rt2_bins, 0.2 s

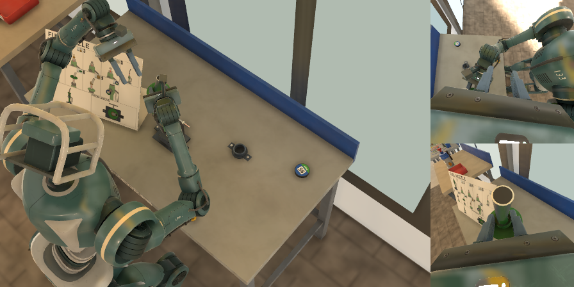R 483 117 323, 43 75 -50, 86 -50 0, 34. L 372 66 547, -18 -65 -74, -97 25 2, 38. Base. Camera -149 -858 1826, 34 39 -86, 66 -74 -8

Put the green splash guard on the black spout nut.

0 128 128 116 126 128 128 254 128 128 128 128 128 128 167 128 128 128
